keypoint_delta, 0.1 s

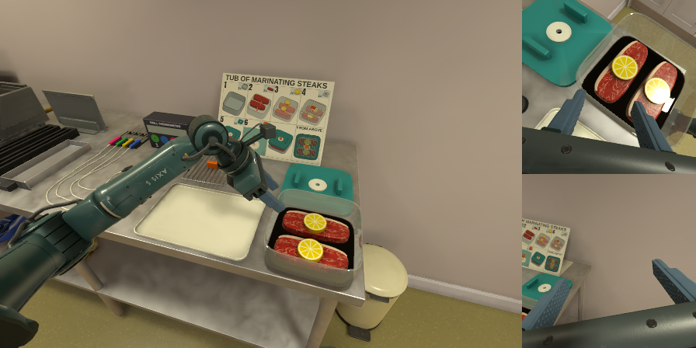R 410 140 229, 8 13 99, 93 -36 -3, 110. L 33 372 399, 61 79 9, 14 1 -99, 61. Base. Head 14 38. Camera 1328, 0 61 79, 100 0 0

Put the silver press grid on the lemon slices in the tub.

R500500500 L479503519508500529483498523 B500500500 E500500
